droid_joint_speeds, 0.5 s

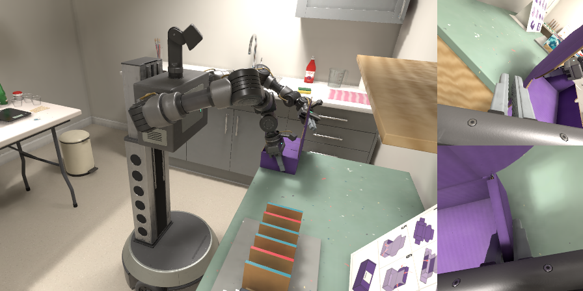R joints 114 -3 -118 100 -63 -4 11, 557 -10 883, 41 0 -91, 0 -100 0, 9. L joints 98 59 -124 81 15 46 -69, 640 317 956, 35 -90 -24, -82 -42 39, 7. Torso joints 624. Base. Camera 651 -1079 1491, -30 84 -45, 93 36 5

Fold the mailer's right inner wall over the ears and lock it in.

[0.00, -0.01, 0.00, -0.01, -0.01, 0.00, 0.02, 1.00, 0.24, -0.06, 0.11, 0.32, -1.03, -0.80, 0.49, 1.00, 0.001, 0.000, 0.000, 0.000]
